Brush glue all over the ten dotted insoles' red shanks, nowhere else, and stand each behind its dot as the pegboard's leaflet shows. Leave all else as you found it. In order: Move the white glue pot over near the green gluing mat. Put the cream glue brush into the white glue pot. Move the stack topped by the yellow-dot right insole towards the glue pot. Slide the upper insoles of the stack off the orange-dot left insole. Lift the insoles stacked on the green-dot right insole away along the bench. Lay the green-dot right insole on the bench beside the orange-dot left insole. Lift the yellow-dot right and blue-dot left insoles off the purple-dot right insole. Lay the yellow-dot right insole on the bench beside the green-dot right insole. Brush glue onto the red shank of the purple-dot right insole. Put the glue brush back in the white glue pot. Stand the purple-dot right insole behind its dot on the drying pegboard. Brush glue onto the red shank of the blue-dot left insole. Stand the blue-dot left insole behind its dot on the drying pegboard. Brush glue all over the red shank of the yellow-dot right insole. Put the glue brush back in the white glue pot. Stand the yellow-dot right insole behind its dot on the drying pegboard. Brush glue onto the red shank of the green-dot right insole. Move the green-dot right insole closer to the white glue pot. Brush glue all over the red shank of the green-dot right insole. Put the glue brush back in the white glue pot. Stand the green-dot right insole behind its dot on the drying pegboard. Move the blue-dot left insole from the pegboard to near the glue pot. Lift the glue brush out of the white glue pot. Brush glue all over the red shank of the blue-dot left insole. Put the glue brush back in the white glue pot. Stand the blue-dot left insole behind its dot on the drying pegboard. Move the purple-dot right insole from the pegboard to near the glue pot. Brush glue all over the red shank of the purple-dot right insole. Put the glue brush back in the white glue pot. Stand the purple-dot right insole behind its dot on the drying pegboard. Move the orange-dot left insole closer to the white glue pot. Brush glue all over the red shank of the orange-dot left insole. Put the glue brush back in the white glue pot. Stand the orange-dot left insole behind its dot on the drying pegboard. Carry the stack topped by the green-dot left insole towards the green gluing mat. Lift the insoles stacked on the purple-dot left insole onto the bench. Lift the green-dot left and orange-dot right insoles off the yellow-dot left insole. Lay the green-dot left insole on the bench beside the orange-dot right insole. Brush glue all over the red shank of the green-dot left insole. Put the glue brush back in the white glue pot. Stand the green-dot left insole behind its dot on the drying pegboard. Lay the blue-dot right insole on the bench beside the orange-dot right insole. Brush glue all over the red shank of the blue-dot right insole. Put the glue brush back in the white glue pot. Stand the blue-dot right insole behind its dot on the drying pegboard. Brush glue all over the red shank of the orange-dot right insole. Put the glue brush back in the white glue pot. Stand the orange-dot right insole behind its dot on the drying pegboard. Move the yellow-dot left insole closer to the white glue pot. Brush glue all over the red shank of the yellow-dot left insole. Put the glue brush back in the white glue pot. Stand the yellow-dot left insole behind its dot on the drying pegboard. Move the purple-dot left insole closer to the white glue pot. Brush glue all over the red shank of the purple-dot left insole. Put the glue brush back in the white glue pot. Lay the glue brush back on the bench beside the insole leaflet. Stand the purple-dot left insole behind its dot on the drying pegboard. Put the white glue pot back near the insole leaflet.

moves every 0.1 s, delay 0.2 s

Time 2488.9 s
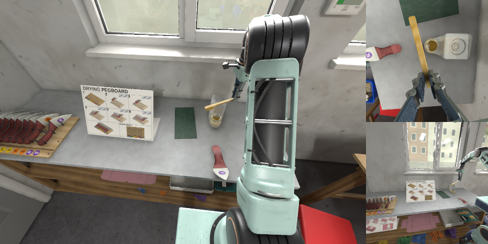C549 R572630402501600500490501600013e546534321 E506549

R496500505501500486500
R496500506501501483500
R496500507502501481500
R495499507502500481500
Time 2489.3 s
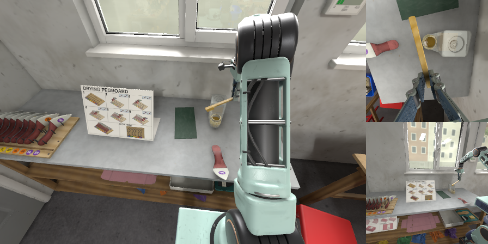C549 R571630403514599501490500600013e540534321 E506549

R495499506501500482500
R496499507501500482500
R496499507502500482500
R495499507502500481500
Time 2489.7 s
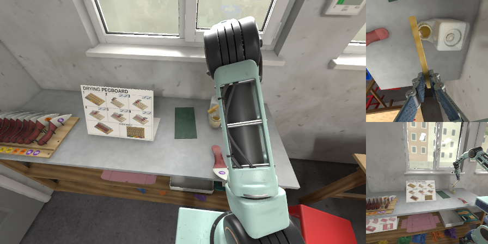C549 R569629406541591503491500600013e526537321 E506549

R495499506501500481500
R495500507501500482500
R495503506501500483500
R495506505501500485500
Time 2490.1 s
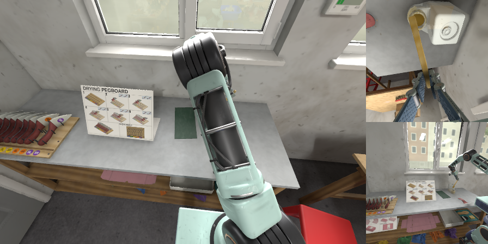C549 R567629409564576506491500600013e513544323 E506549

R495514503501500491500
R496522501
R499525500500499502500
R500524500500499505500
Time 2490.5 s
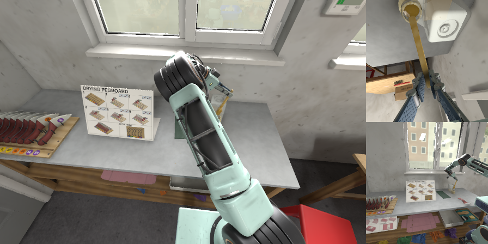C549 R565632411579561507491500600013e503556325 E506549

R502523499500500506500
R502522500500500507500
R504519501499500508500
R506516500499500508500
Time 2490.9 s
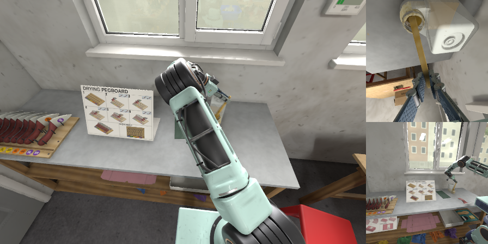C549 R565643411576565507491500600013e503559327 E506549

R508513501500500508500
R508510501500500508500
R509509500499499509500
R509509500499500509500
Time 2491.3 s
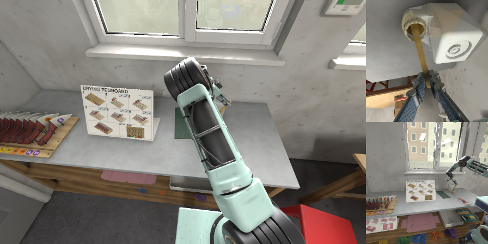C549 R567650411568573506491500600013e509558329 E506549

R508508501500500508500
R507506501500500506500
R504503500
R501501500500500501511
